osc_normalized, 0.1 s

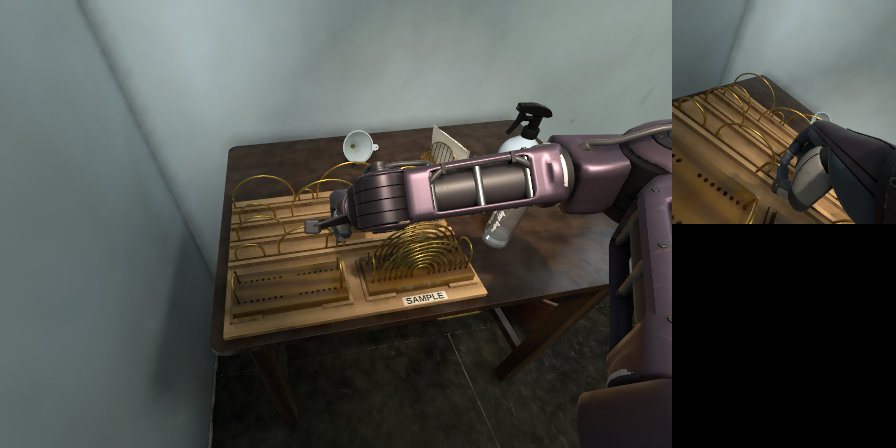R 491 -94 844, 9 12 -99, 100 -2 9, 0, tips 15 33 89, 16 44 91, 6 38 53, -9 34 48, -18 35 44. Base. Head -12 46. Camera 130 -18 1244, 68 -14 -72, -20 -98 0

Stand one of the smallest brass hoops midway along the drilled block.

[-0.038, 0.138, 0.001, 0.008, 0.005, -0.001, 0.99, 0.000, 0.000, 0.000, 0.000, 0.000, 0.000, 0.000, 0.000, 0.000, 0.001, 0.005, -0.006, -0.002, 0.008, -0.007, 0.000, 0.000, 0.000, 0.000, 0.000]
